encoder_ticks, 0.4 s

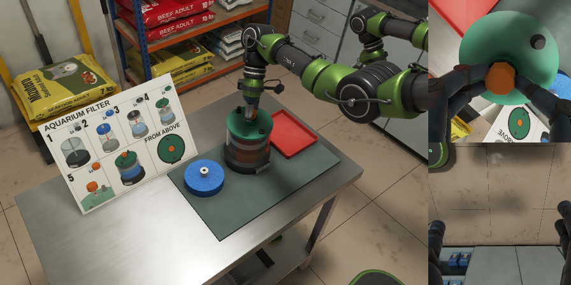R joints 9 41 36 -6 -116 -9, 605 -311 139, 0 0 -100, 100 0 0, 126, tips 0 -75 146, 12 74 147, -12 74 147. L joints -7 47 40 -22 -107 -49, 704 172 223, 11 -14 -98, -59 79 -18, 28, tips 0 24 145, 12 -21 146, -12 -21 146. Torso joints 845. Base. Camera 165 778 966, 51 -44 -74, -65 -76 0
2147,2516,2452,1977,728,1941,126,0,-75,146,12,74,147,-12,74,147,1973,2587,2502,1796,830,1486,28,0,24,145,12,-21,146,-12,-21,146,845,0,0,2048

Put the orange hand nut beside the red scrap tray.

2147,2516,2450,1977,729,1941,126,0,-75,146,12,74,147,-12,74,147,1983,2631,2427,1916,770,1777,13,0,14,141,12,-16,145,-12,-16,144,845,0,0,2048
